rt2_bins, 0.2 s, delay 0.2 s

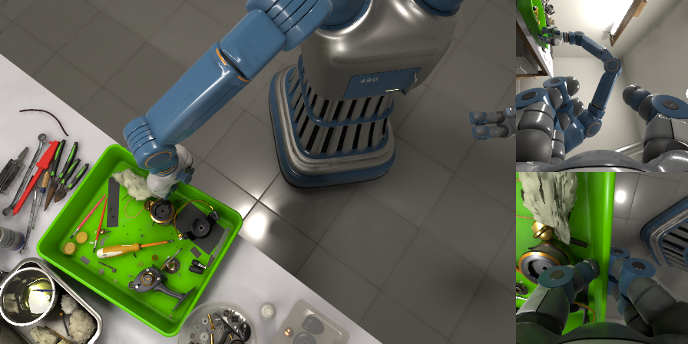R 408 -547 55, 1 0 -100, -77 64 0, 0, tips 0 -12 115, 15 8 119, -15 8 118. L 417 96 197, 0 -94 34, 16 34 93, 46, tips 0 35 116, 15 -34 117, -15 -34 117. Camera 687 -402 901, -31 4 -95, 14 99 0

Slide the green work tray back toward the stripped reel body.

0 131 128 128 128 127 127 255 128 128 128 128 128 128 128 128 128 128 128 128 128 128 128 151 128 128 128 128 128 128 128 128 128
